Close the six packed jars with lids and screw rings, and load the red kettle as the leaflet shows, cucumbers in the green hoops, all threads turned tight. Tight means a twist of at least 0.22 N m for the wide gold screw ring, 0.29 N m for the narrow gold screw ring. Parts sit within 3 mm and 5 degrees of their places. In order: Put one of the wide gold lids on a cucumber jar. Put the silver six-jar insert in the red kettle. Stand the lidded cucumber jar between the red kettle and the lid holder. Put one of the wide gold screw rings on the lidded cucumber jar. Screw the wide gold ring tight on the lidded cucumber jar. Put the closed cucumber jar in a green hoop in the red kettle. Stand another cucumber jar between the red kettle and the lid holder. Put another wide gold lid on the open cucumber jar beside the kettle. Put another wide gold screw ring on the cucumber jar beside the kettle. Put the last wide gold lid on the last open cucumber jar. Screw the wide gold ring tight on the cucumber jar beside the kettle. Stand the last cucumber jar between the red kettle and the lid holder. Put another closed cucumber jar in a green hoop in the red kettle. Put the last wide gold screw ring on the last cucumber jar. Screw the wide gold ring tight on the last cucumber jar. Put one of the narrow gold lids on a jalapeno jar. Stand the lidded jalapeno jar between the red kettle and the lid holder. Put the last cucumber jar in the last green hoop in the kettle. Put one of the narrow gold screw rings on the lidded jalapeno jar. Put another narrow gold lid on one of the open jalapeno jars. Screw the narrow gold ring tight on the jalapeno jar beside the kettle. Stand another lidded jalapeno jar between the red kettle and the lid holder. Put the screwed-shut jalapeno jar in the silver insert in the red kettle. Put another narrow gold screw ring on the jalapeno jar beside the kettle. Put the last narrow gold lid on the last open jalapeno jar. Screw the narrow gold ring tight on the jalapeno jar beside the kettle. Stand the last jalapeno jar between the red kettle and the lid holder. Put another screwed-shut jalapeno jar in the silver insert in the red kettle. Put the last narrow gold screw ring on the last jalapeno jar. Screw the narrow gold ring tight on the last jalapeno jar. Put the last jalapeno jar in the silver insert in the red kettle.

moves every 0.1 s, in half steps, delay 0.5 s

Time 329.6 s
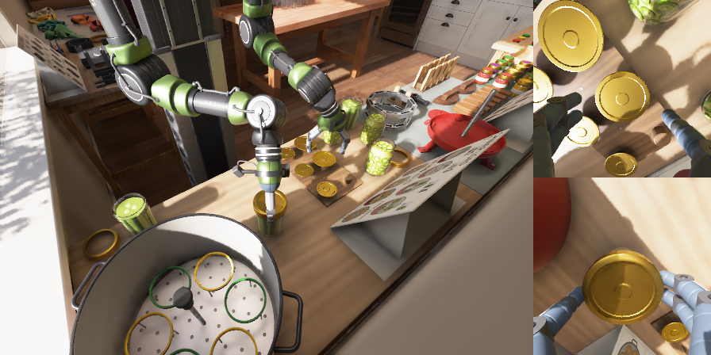C548 R501631346501600500497500600083t500450645i512550646m488551646e422572399 L550642412500600500598500483095t500557645i512444647m488445647e490570488

hold
R497502500500510500500
hold
hold
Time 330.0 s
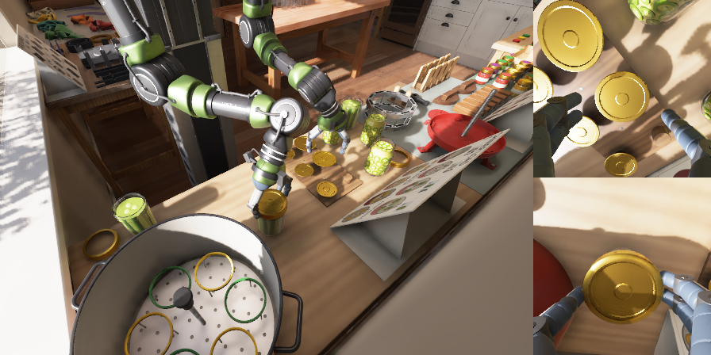C548 R500631346501600500571500570083t500450645i512550646m488551646e433570394 L550642412500600500598500483095t500557645i512444647m488445647e490570488

R497500500t500527497i500479499m500478499
R499498502502498501500t500510500i500492500m500492500
R499498502502490501500t500499500i500501500m500501500
R499498502500476500500t500498500i500502500m500502500
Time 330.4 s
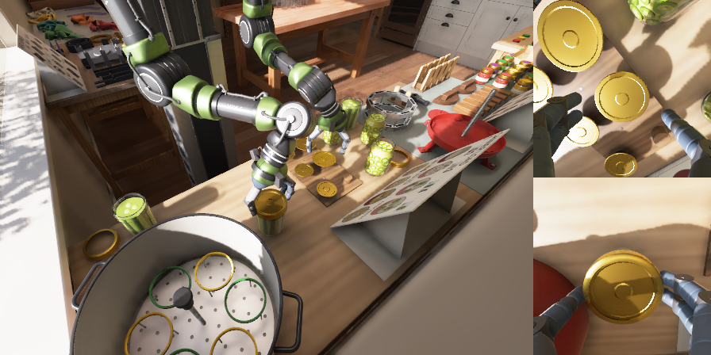C548 R500631346500600500582500557083t500450645i512550646m488551646e437568392 L550642412500600500598500483095t500557645i512444647m488445647e490570489

R499498502500444500500t500497500i500503500m500503500
R499498502500412500500t500497500i500504500m500504500
R499498502500388500500t500494500i500505500m500504500
R498498499498380499500t500495501i500502500m500502500
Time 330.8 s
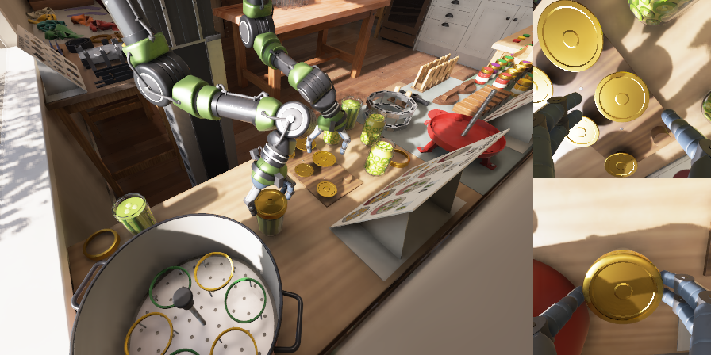C548 R500631346500600500582500557085t500449645i512551646m488551646e437568392 L550642412500600500598500483095t500557645i512444647m488445647e490570489

R498500499498378499500t500498501
R498500499498378499500
R500500500500378497500
R500498500500380497500t500501500
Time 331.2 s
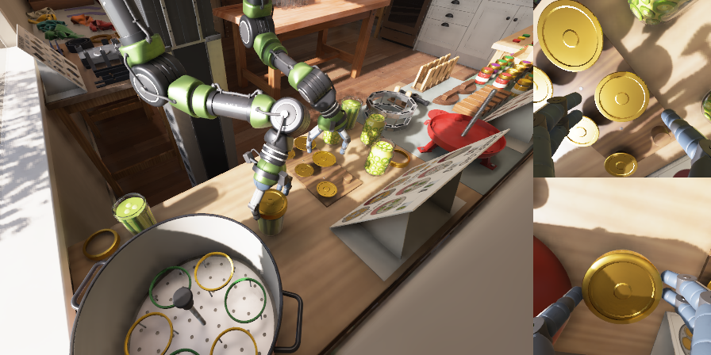C548 R501631346500600501557499582092t500445644i512555646m488555646e433570394 L550642412500600500598500483095t500557645i512444647m488445647e490570489

R500498500500390497500
R500498500498406496500
R500498500498438496500
hold
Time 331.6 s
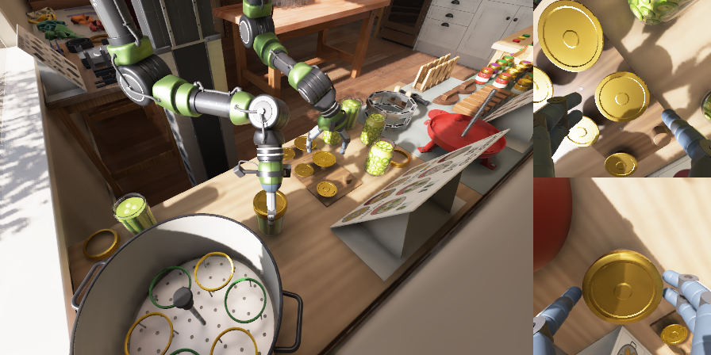C548 R501631346499600501487499599097t500442645i512556646m488556646e422572399 L550642412500600500598500483095t500557645i512444647m488445647e490570489

hold
hold
hold
Rt500504500i500495500m500495500
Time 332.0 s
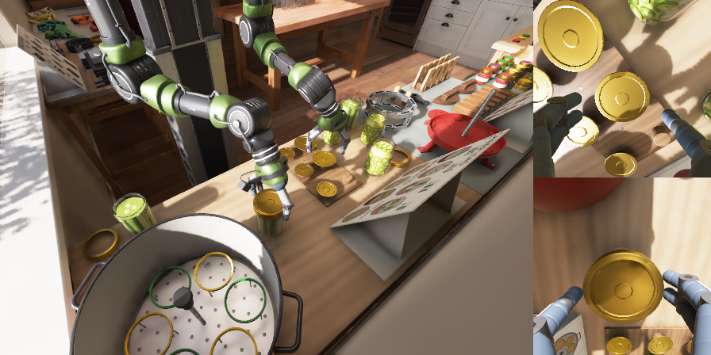C548 R501631346499600500431499572096t500443645i512556646m488556646e415572402 L550642412500600500598500483095t500557645i512444647m488445647e490570488

R497498500t500512500i500487500m500487500
Rt500512500i500487500m500487500
R499498502t500502501i500498501m500498501
R499506502500508500500t500513500i500490501m500490501
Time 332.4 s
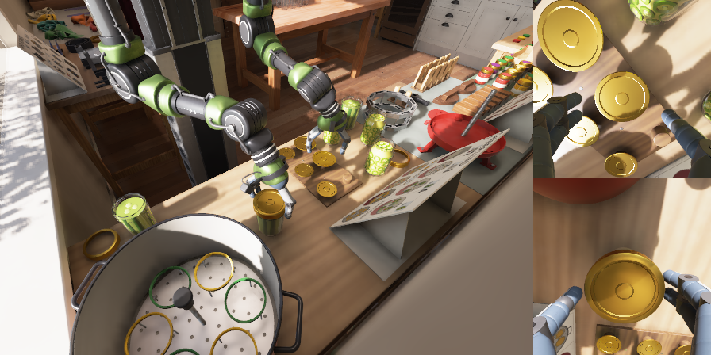C548 R501631345500600500425500566096t500443645i512556646m488556646e414572403 L550642412500600500598500483095t500557645i512444647m488445647e490570488

R496512502500520500500t500526498i500480500m500480500
R492518504502552501500t500531496i500474499m500474499
R491522506502586501500i500473498
R491522506502614501500t500533494i500471497m500471497
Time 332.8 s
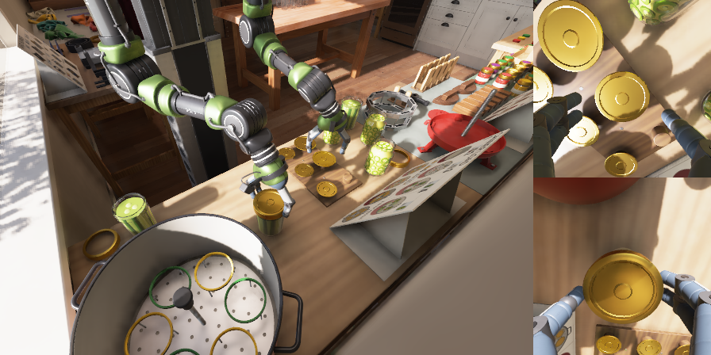C548 R501631345500600500425500567086t500448645i512551646m488551646e414572403 L550642412500600500598500483095t500557645i512444647m488445647e490570488

R491522506499630502500m500473498
R491520506499636502500t500534495i500473498
R490520503500638503500
R490520503500628503500
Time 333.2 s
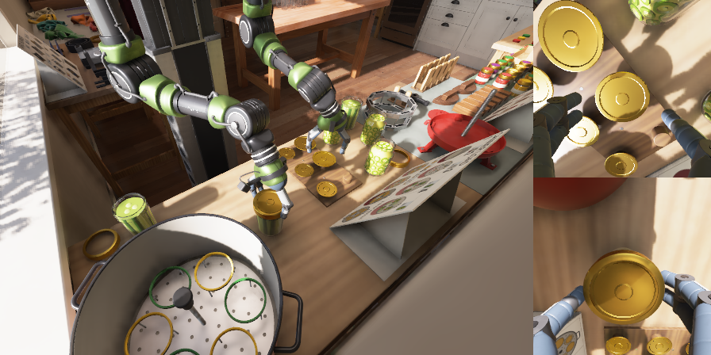C548 R501631345500600500434500575084t500450645i512551646m488551647e415572402 L550642412500600500598500483095t500557645i512444647m488445647e490570488

R493518503500612503500
R492518504500590503500
R493518503500572503500
R493518503500556503500
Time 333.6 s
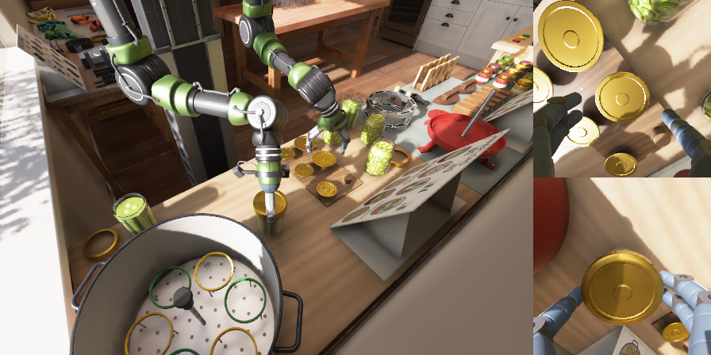C548 R501632346501600500509500600083t500449644i512549646m488549646e422572399 L550642412500600500598500483095t500557645i512444647m488445647e490570488

R493518503502544504500
R493518503503530502500
hold
hold
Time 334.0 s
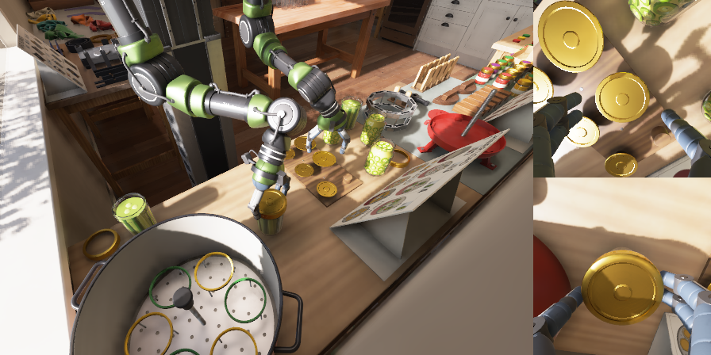C548 R500632346501600500562499579083t500449644i512550646m488549646e432570395 L550642412500600500598500483095t500557645i512444647m488445647e490570488

hold
R496506502t500531497i500476499m500476499
R499496502t500514500i500489500m500489500
R499494502t500499500i500500501m500500501
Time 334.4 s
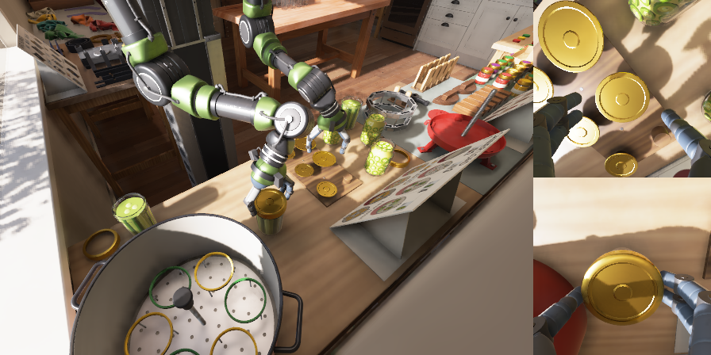C548 R500632346501600500582499558083t500449644i512550646m488550646e436569393 L550642412500600500598500483095t500557645i512444647m488445647e490570488

R499496502499500502500t500498500i500501500m500501500
R499496502497490500500t500497500i500502500m500502500
R499496502498478499500t500497500i500503500m500503500
R497498500500454500500t500494500i500506500m500506500
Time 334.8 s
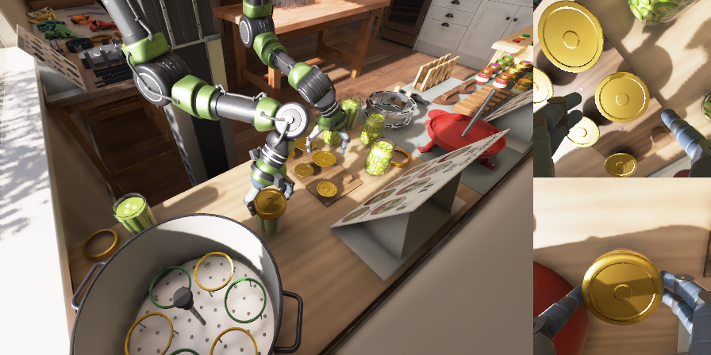C548 R500632346501600500582499557083t500449644i512550646m488550646e437569392 L550642412500600500598500483095t500557645i512444647m488445647e490570488

R497500500500430500500t500496501i500504500m500504500
R497500500500414500500t500498501i500502500m500502500
R498500499500408500500
R498498499498410499500t500501500i500499500
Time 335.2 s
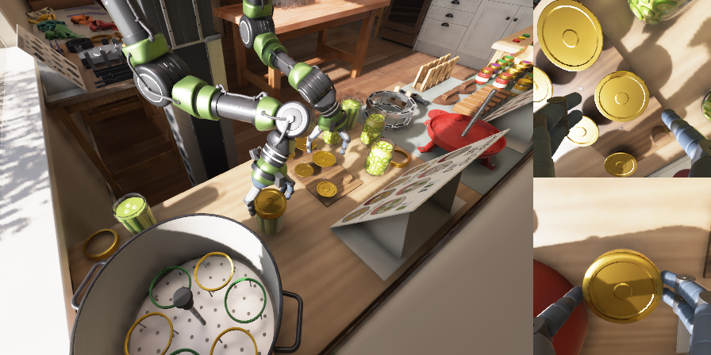C548 R500631346500600500581500559089t500446644i512553646m488552647e436569393 L550642412500600500598500483095t500557645i512444647m488445647e490570489

R500500500498416499500t500501500
R499498502498442499500
hold
R497500500
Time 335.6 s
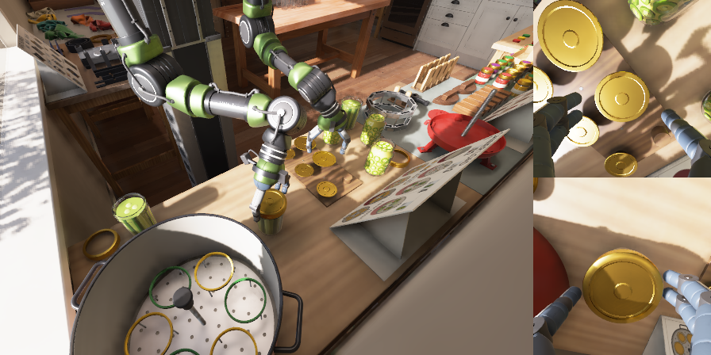C548 R500631346500600501550500586097t500442645i512557646m488556647e431570395 L550642412500600500598500483095t500557645i512444647m488445647e490570489

hold
hold
R499498502t500505500i500495500m500496500
Rt500513500i500488500m500488500
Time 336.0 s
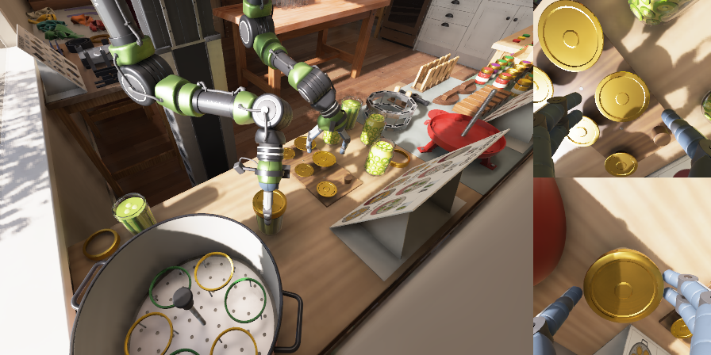C548 R500631346500600500508500600096t500443645i512556646m488556647e424571399 L550642412500600500598500483095t500557645i512444647m488445647e490570489

R499496502t500513500i500488500
R497500500t500502500i500498500m500499500
R496512502500508500500t500513501i500489501m500491501
R492524504500520500500t500525498i500480500m500481500
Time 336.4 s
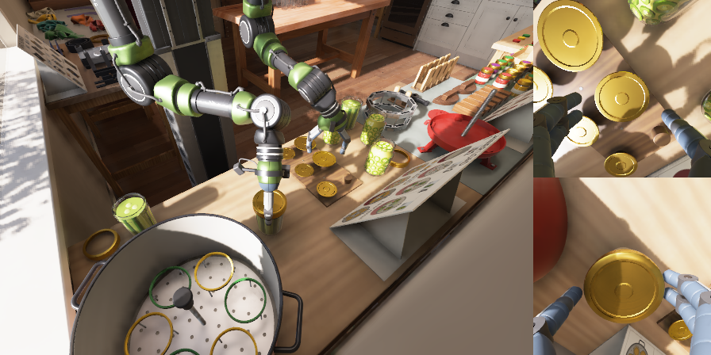C548 R500631346500600500506500600096t500443645i512556646m488556647e423572399 L550642412500600500598500483095t500557645i512444647m488445647e490570488

R491524506500550500500t500532496i500473499m500474499
R491520506502578501500
R492518504502594501500t500534494i500471498m500473498
R495518504502592501500
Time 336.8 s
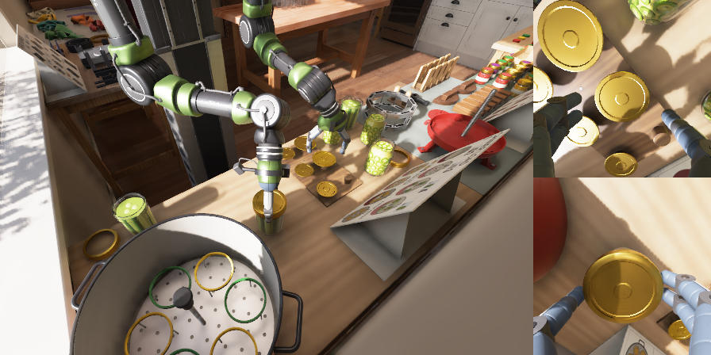C548 R500631346500600500507500600087t500449645i512553646m488552647e423572399 L550642412500600500598500483095t500557645i512444647m488445647e490570489

R495518504502580501500
R493518503502566501500
R493518503500552503500
R493518503500540503500
